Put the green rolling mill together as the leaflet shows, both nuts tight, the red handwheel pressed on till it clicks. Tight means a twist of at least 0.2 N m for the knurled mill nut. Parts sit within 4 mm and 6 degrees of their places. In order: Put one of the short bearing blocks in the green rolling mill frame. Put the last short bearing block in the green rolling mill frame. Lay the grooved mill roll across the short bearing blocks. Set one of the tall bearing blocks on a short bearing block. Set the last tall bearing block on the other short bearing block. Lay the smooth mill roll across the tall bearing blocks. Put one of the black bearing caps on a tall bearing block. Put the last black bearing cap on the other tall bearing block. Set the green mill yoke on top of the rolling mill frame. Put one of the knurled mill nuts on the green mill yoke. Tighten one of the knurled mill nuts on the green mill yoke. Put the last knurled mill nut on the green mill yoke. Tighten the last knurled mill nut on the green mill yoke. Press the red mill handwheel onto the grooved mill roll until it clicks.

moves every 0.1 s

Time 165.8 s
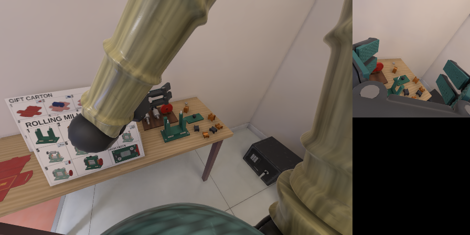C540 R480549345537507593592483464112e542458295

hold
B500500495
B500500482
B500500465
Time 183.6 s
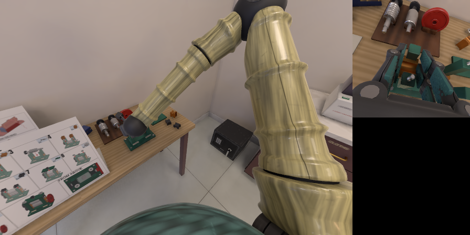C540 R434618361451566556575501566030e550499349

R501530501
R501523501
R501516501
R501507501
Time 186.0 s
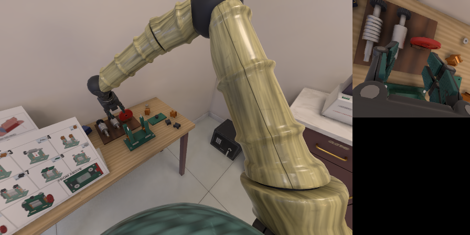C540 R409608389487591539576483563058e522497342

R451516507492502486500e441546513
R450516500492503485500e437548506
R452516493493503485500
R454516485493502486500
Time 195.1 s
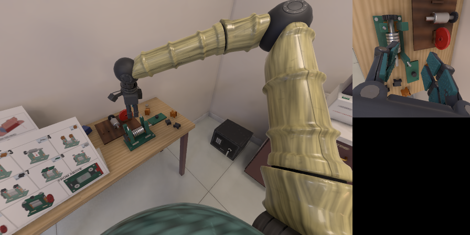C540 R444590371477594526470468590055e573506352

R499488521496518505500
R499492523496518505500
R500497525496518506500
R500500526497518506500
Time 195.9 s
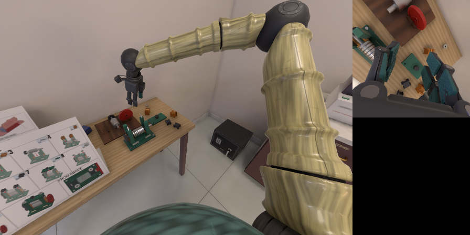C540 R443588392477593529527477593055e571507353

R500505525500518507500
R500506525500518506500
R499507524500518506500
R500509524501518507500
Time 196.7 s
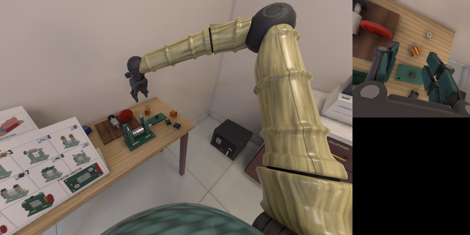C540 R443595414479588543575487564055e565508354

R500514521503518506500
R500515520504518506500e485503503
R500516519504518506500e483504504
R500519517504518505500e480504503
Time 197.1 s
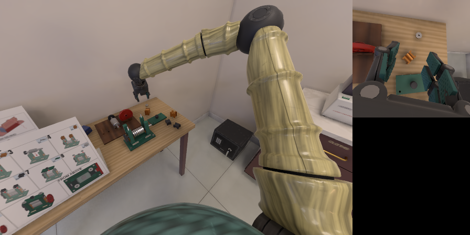C540 R443601422483584551589491544055e558509356

R500520515505519504500e477504503
R500522512506519504500
R500522508506518504500
R501523505505518504500
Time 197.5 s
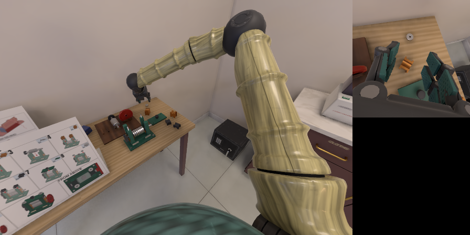C540 R444611429495579561599496514055e548511357

R500520503505516503500
R500518502505513502500
R500516501503509501500
R501515502502505500500
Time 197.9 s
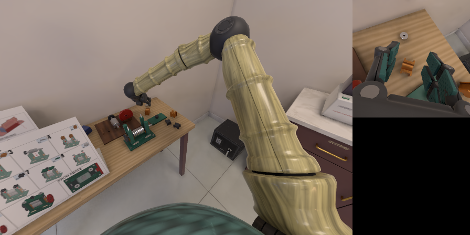C540 R444619430504575566600500494055e540515359

R500510502
R500504500
hold
hold
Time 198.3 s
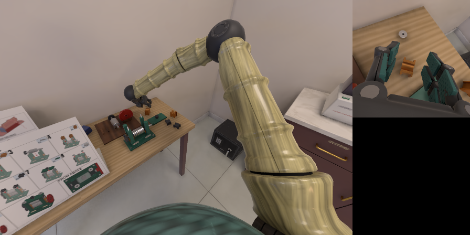C540 R444622430505574567600500492055e538516359

hold
R500507501
R502513502499501500500
R502518503
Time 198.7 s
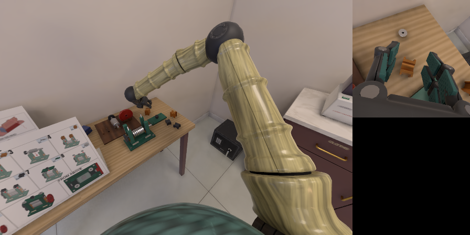C540 R444625431506574567600500492055e537518360

R501519503
R501516502
R501513502
R500507501
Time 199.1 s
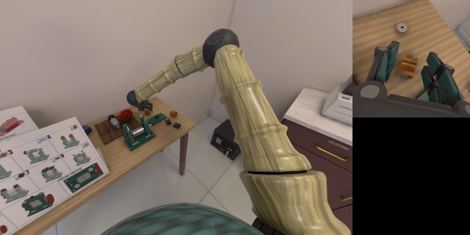C540 R445632432506575566600500491055e536522362

hold
hold
R500500500500500501463
R500500500
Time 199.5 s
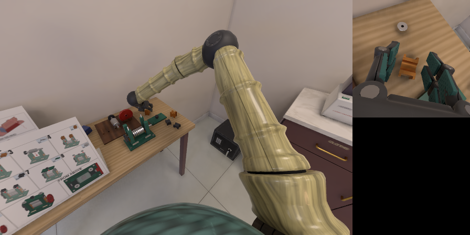C540 R445632432506575566600500491054e536522362

hold
hold
R500500500
hold
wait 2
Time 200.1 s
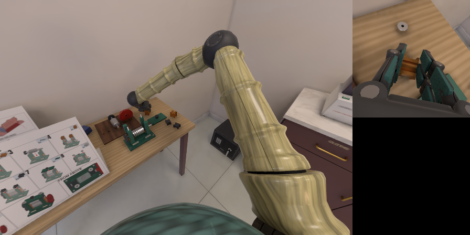C540 R445632432505575566600500491030e536522362

R500488500500499500500
R500475499500497500500
R501461491500492500500
R502455481500487500500
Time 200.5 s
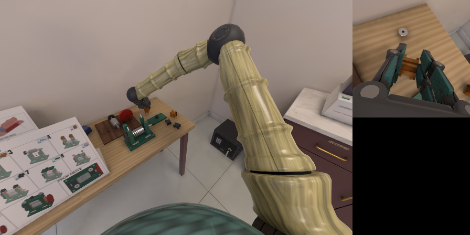C540 R445623431502575566600500497030e541517360

R504454471500484500500
R504459464500483500500
R505463459500483500500
R506465457500484500500
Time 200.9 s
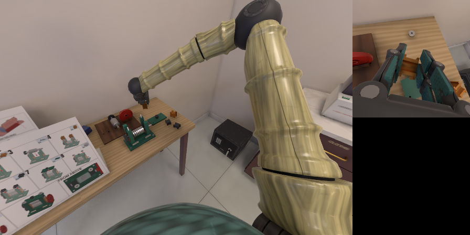C540 R447606416485574565598500521030e557504352

R507467455499484500500
R507469453499484500500
R507471452499484500500
R507474452499483500500
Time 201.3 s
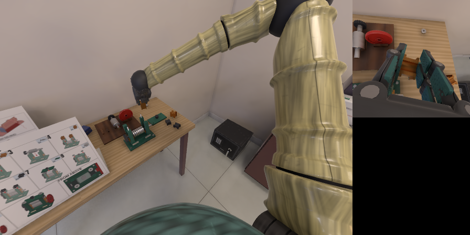C540 R450592396470575559590501544030e573496344

R507481451500483500500
R507492453500484500500
R504508468499487500500
R501521486499491499500
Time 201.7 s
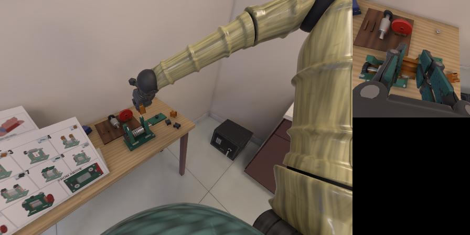C540 R452589379458575551578501563030e584494340

R500523497499495499500
R499516499
R500506498
hold
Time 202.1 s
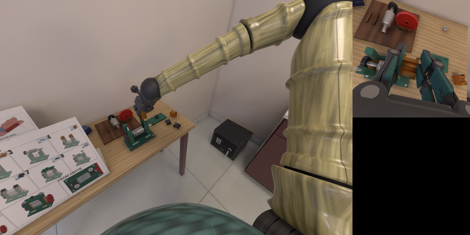C540 R452596378456575549575501566030e584497343

hold
hold
R499502499
R498505499501500500500
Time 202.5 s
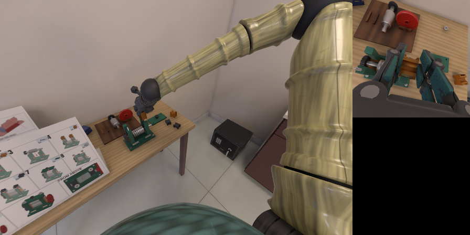C540 R452597377456575549575501566030e584498343

R499506499
R500506499
R501506499
R501508500
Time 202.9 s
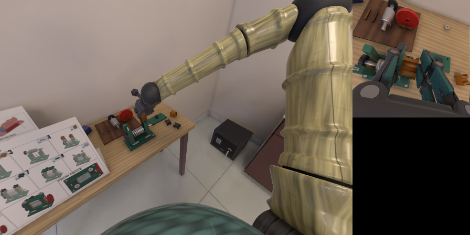C540 R452600377456575549575500566030e583499345

R500514500
R499521500
R500527500
R500529501
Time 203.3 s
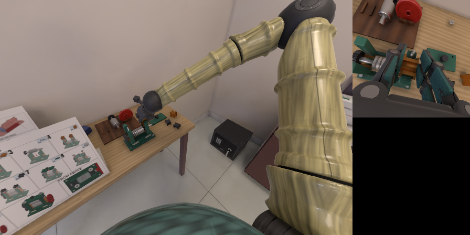C540 R452610377456575549575500566030e581504349

R500524501
R499516501
R500507501
hold
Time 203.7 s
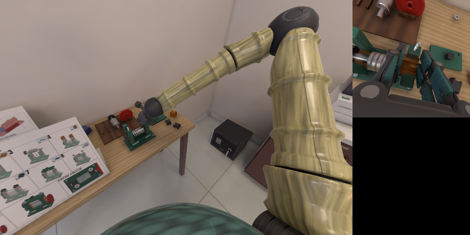C540 R452616377456575549575500566030e580510353

R500500500
hold
R500500501500500500512
hold
hold
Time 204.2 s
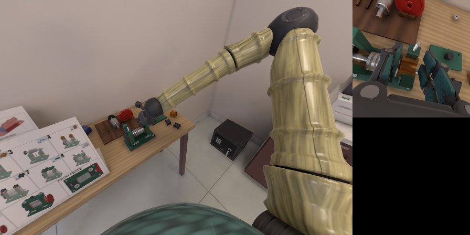C540 R452616378456575549575500566042e580510353

hold
R499497499
R499488499
R500477500500500500512
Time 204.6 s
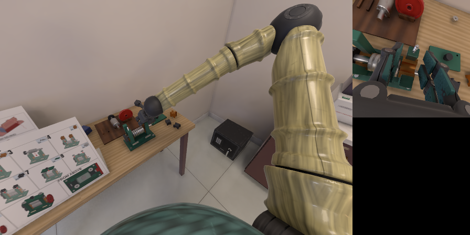C540 R452613377456575549575500566042e580508352

R505466504501498501500
R511464510502496501500
R522480522502493502500
R531499532503491503500
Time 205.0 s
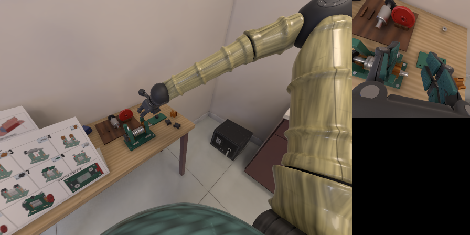C540 R459602385451573548570500572054e591503345

R537510538503490504500
R538512538503490504500
R538512536503490504500
R538513535503491503500
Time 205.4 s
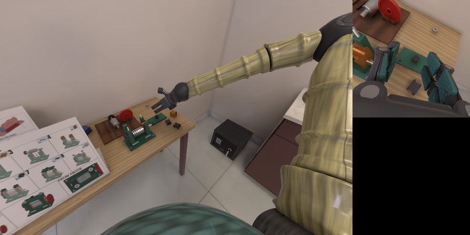C540 R475608400440567543558501581054e609512342

R537514536503491503500e511493488
R535515536503491503500
R534514536502494502500
R533514535501497501500
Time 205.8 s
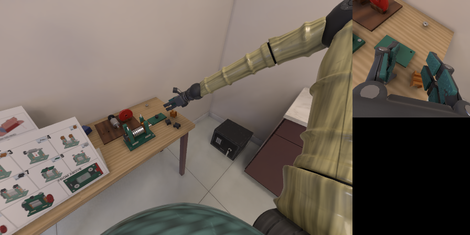C540 R491614416432563538549500587054e604502337

R526515528
R518518520
R508517511
R500513504
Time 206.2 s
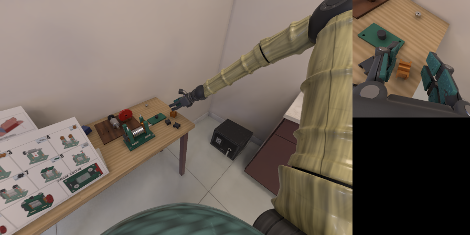C540 R497621423432563537548500588054e597500340

R497506500
R498501499
R499500499
hold
R499501500
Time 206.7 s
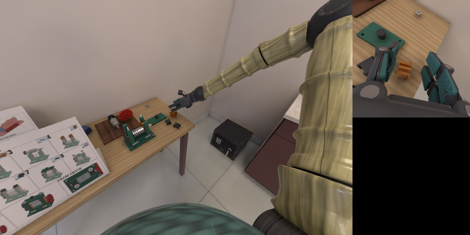C540 R497622423432563537548500588054e599503341

R497506499
R496512499
R496517500
R496518501
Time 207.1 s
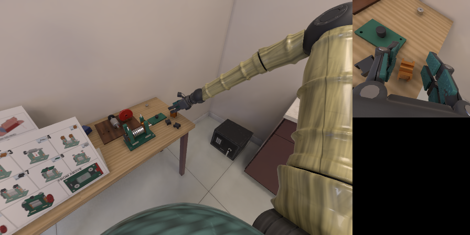C540 R495627423432564537548500587054e603510344

R496516501
R497512501
R499507500
hold
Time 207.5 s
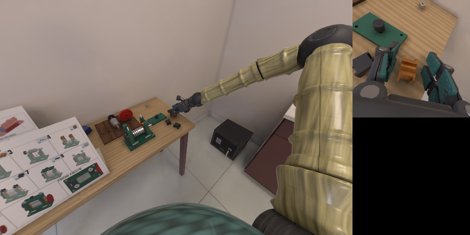C540 R494632424432564537548500588054e608519347

hold
R499499500501501500465
hold
hold
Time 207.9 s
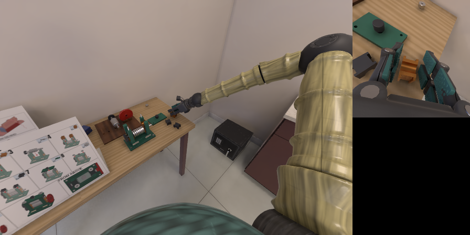C540 R494633424433563538549500587030e612523347

hold
hold
hold
R501499500
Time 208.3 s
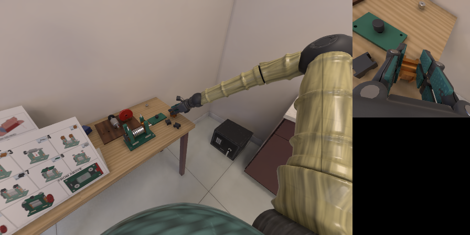C540 R494633424433563538549500587030e612524347

hold
hold
hold
hold
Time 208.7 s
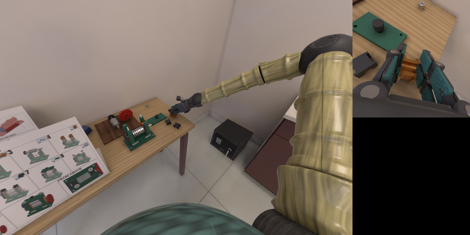C540 R494633424433563538549500587030e612524347

R500498499
hold
hold
hold
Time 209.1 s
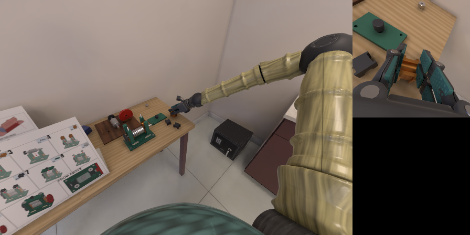C540 R494632423433563538549500587030e612523347

R497489501
R493479502
R478475502500502500500
R462476501500504499500e504519509
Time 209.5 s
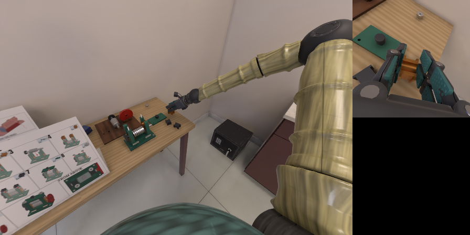C540 R488624425434563540551499586030e607516347

R457478497499505500500e511535514
R456478490500505501500e506534515
R455476482501505501500
R456477476501505501500
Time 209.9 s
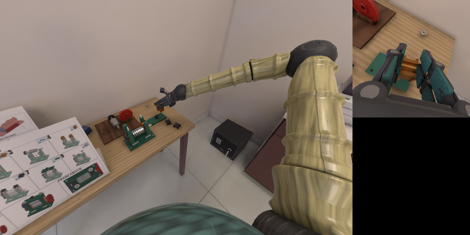C540 R471617420437564544556499583030e607528352

R459479473500505501500
R461479471500505501500
R462479468500504500500
R463479465500504500500
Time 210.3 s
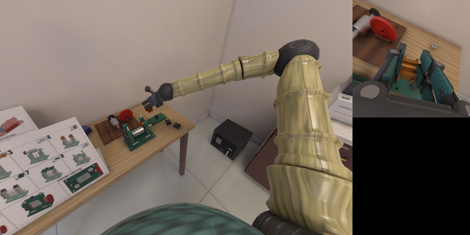C540 R452607406440563549563500578030e598528357

R466479463500505500500
R469479462500505500500
R471480460500504500500
R474481458500504500500
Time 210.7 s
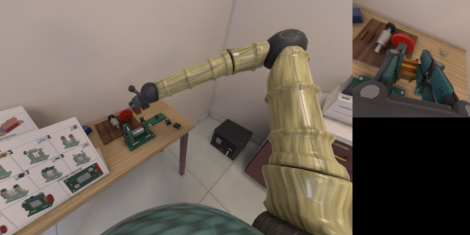C540 R439598390444564553568500573030e586522358

R477482455500505500500
R481483453500505500500
R488486451500504500500
R495491453500504500500
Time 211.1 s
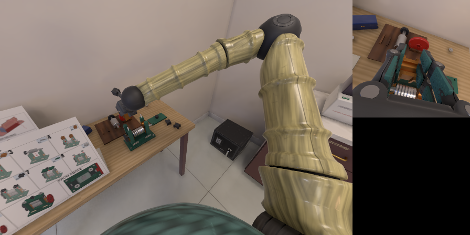C540 R432592370448563557573499568030e574513356

R502499464500504500500
R506508477
R504512489499501500500
R502512497
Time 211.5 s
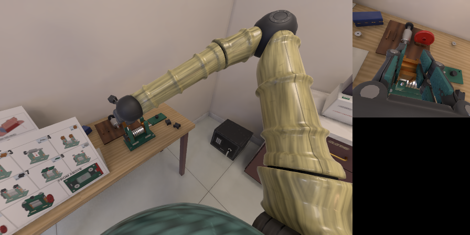C540 R434595361450563559576500565030e570511356

R500507500
hold
hold
hold
hold
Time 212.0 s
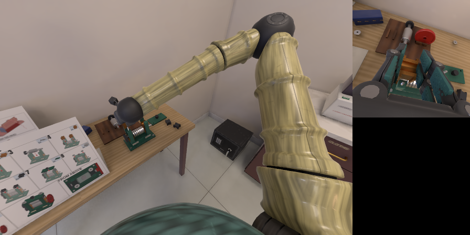C540 R434596361450564558576500565030e569512357

hold
R500500499
hold
R500500500
hold
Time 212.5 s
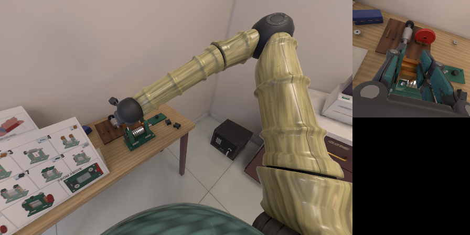C540 R434597361450564558576500565030e569513357

hold
hold
R499502499
R499504499500501500500
R499505500
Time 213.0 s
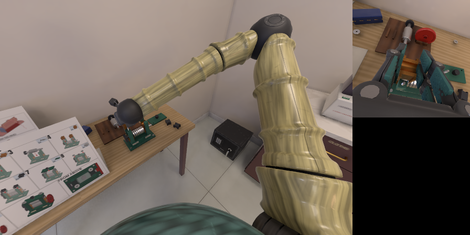C540 R433598361450564559576500565030e568513357

R500505500
R500506499
R500508499
R500515499
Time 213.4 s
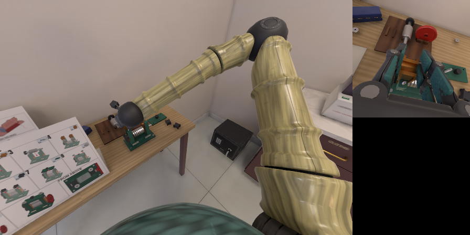C540 R434601361450564559576500565030e567515358

R499522500
R499527500
R500530500
R500526501
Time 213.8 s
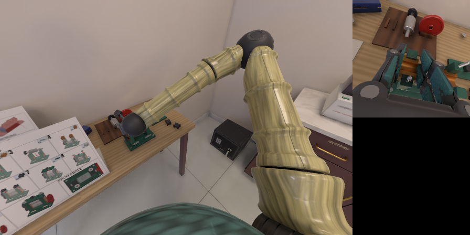C540 R434614361450564559576500565030e564522363

R500517501
R499507500
R499503500
hold
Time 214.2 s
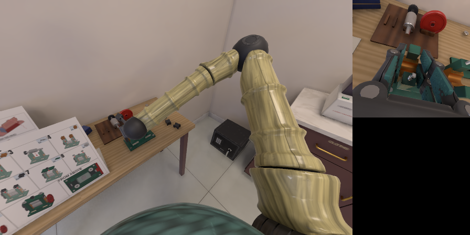C540 R433616361450563559576499565030e562526364

hold
R500502501500500500512
hold
hold
hold
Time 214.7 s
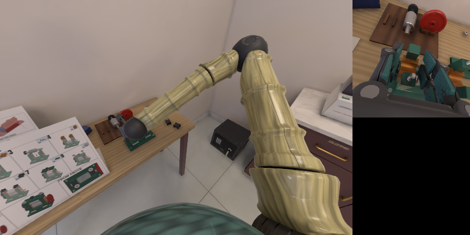C540 R434617361450563559576499565042e562526364

R500493499
R499483500
R499472500499500499506
R498463501498500497500
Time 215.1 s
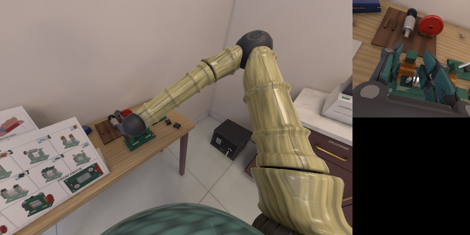C540 R433610361450564559576499565043e564521362

R491468507496501494500
R479487516492502489500
R469503522490502486500
R467509523490502485500e456498500
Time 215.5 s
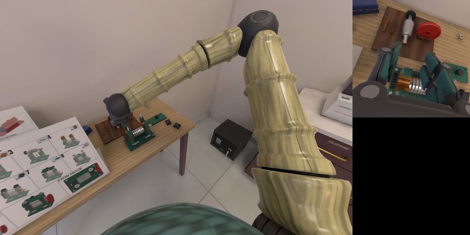C540 R426603367462576553577495563048e555511357

R469510523490502486500
R470511523490502486500
R469512523490502485500
R468512523491502485500
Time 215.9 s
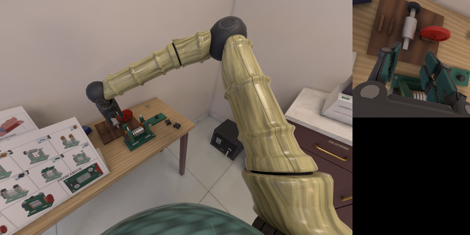C540 R412608377482589541577487562048e535515358

R469513523491502486500
R470514523491502486500
R470515523491502486500
R471516522491502486500
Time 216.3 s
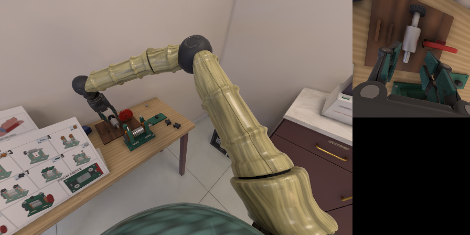C540 R399614388504596527575480563048e512527358

R477516518492501487500
R487516513494501490500
R495514508497501494500
R500512505
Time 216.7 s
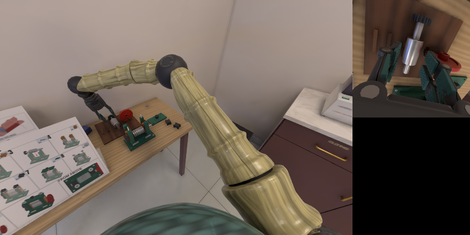C540 R392620393518597517573475564048e495539356

R501509502501500499500
hold
R500500500
R501499501
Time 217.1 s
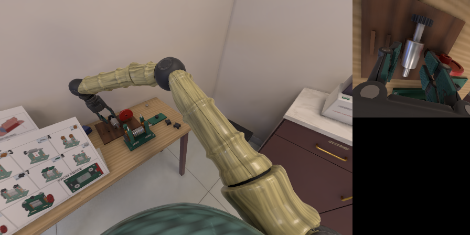C540 R392623394520597517573474564048e494540356

hold
hold
R503507500
R507515500500499500500
